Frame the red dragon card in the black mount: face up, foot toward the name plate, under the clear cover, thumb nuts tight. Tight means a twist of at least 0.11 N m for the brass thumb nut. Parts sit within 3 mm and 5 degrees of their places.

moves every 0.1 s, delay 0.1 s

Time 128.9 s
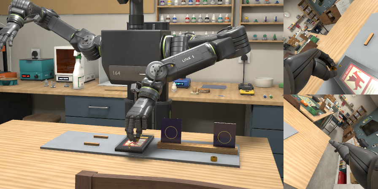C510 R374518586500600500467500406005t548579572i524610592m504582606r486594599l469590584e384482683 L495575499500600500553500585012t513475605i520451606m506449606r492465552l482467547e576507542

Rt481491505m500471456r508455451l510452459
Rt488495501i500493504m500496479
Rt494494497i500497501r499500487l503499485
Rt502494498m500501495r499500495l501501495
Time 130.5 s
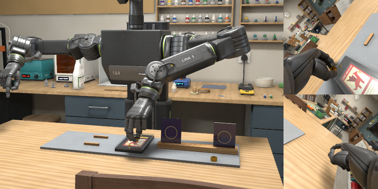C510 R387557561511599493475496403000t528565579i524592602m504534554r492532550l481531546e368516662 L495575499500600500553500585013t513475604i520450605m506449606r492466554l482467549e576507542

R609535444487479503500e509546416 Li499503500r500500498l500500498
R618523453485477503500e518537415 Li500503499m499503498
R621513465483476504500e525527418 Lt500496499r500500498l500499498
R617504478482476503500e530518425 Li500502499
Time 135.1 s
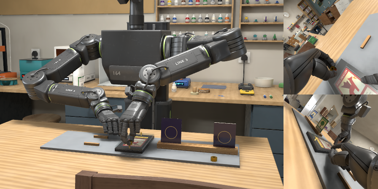C510 R480588530519589460538455419000t528565579i524595601m504534554r492532550l481531546e394551598 L490578500500600500553500585012t513474604i520451605m505449605r492466551l482466546e572508540

Ri499486504 L499500501
hold
Ri499486504 L499501500
Ri499486505
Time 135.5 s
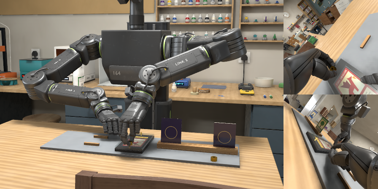C510 R480588529519589460538455419000t528565579i524594601m504534554r492532550l481531546e394551598 L490579501500600500553500585012t513474604i520451605m505449605r492466551l482466546e572509540

Ri499485505 L500501501
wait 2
Ri499484504
hold
Ri499485504
Ri498484504 L499500501
hold
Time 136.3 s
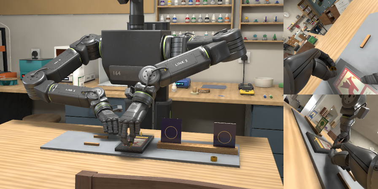C510 R480588529519589459538455419000t528565579i524593602m504534554r492532550l481531546e394551598 L490579501500600500553500585012t512474604i520451605m505449605r492466551l482466546e572509540

hold
R499504501
Ri499484504
hold
Ri499483504 L500500501500503500500t500492498i500504499m500505498
L500499501500508499500t501488497i499505499m500506498r500499498l500500498
L501500502500520499500i499505498r500500498e503493502
L501500502501534499500r500500498
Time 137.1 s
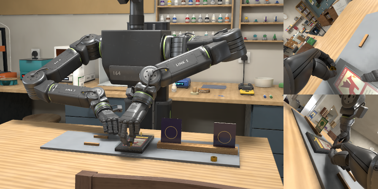C510 R480588529519589459538455419000t528565579i525593602m504534554r492532550l481531546e394551598 L490579501500600500559500581010t513473604i520452605m505450605r492466550l482466545e572509540

Ri498483504 L501500501501544500500t500491497i499505498r499500498l500499498
L500500500500548501500
L500499499500548501500t500491497i499506498m500507497e501526498
L500500500500551501500t500490497r500499499
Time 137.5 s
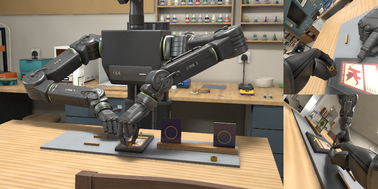C510 R480588529519589459538455419000t528565579i525592602m504534554r492532550l481531546e394551598 L490579501501600500591499540010t513473604i520452605m505450605r491466548l482465543e573506541

L500500500500554501500t499488496
L500500500501557501500r500499499
Ri497484504 L500500500501557501500r500499499e461518487
L499500500501558501500i499506498
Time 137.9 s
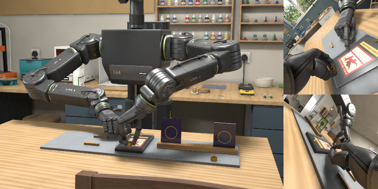C510 R480588529519589459538455419000t528565579i524592602m504534554r492532550l481531546e394551599 L491579501502600500597498476010t514473604i520452605m505450605r491465547l482465543e569518539

L499500501501556501500t498490497i499505498m500505498e445500487
Ri498483504 L499498501501540500500t499496499i499502499m500502499
Lt500501500i500499500m500499500e474491495
Ri499483504 Lt500501500i500499500m500499500
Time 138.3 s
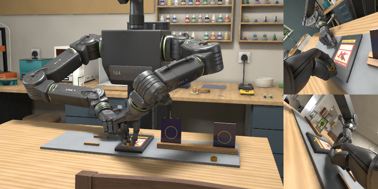C510 R480588529520589459538455419000t528565579i524592602m504534554r492532550l481531546e394551598 L490579501500600500567500426011t514474604i520451605m505450605r492464547l482465543e553519535

L500498501500502500500t500502500i500498500m500498500
Lt499502500i500498500m500498500
L500499501500500500500t499505500i500494500m500494500r500501501l500500501
Lt499505500i500493500m500494500r500500503l500502502
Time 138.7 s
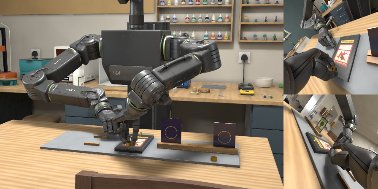C510 R480588529520589459538455419000t528565579i524592602m504534554r492532550l481531546e394551598 L490579501500600500564500423016t514476604i520449605m505448605r492464547l482465543e551518534

Lt499503500m500495500r500501503l500502505
L500499501500498500500r500501506l500501503
L500498500500479500500
L500496500499457500500r500501504l501500501
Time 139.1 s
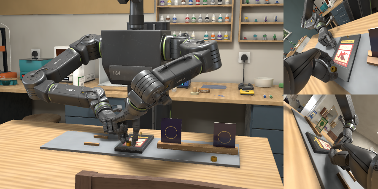C510 R480588529520589459538455419000t528565579i524592602m504534554r492532550l481531546e394551598 L490579501500600500566500425026t513480604i520442605m505442605r492466552l481467547e551518534

Re501499498 L501494501499440500500i500499500r500500502e552483512
L501493501500434501500l500500501e547475514
Ri498484504 L500495502500437501500r500500501l500500501e533467513
L498497501500442502500l500500501e516461510
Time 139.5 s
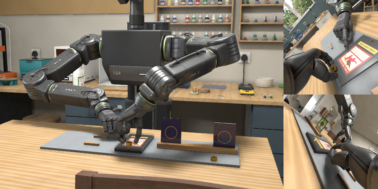C510 R480588529519589459538455419000t528565579i524592602m504534554r492532550l481531546e394551598 L491577500502600500599498487026t513480604i520441605m505442605r492466555l482467548e566513538

L498498502499448502500l500500501
L499498502499456502500l500500501e483448505
L500498503500462501500e482462503
L499498502500466500500e493490500
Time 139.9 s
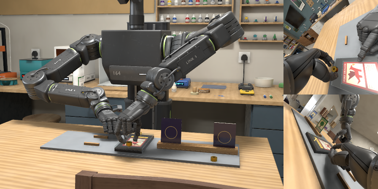C510 R480588529520589459538455419000t528565579i524592602m504534554r492532550l481531546e394551598 L490577501501600500588499547026t513480604i520441605m505442605r492466555l482467549e568496541

L498499502500461500500l501500501e506518497
L499499499499449500500e504532493
L500499498498438501500
L500499498498433501500e468516487
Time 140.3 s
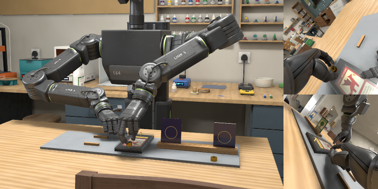C510 R480588529519589459538455419000t528565579i524592602m504534554r492532550l481531546e394551598 L490577501501600502552498585026t513480604i520441605m505442605r492466555l482467550e568498540

L499501500498432500500e452503487
L499504501499433499500e438489490
L499505502499443499500t500495500i500504500m500505500e438483495
L499503501499465499500i500510500e455484499
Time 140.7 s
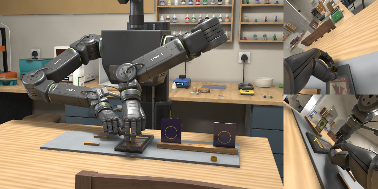C510 R480588529520589459538455419000t528565579i524592602m504534554r492532550l481531546e394551598 L490578501499600501482499598026t513480604i520441605m505442605r492466555l482467550e554501536

L500502501t500495500i500507500m500505500
L501501501500496499500t500496500i500505500m500505500
Lt499496500i500501500m500504500
Lt499496500i499500500
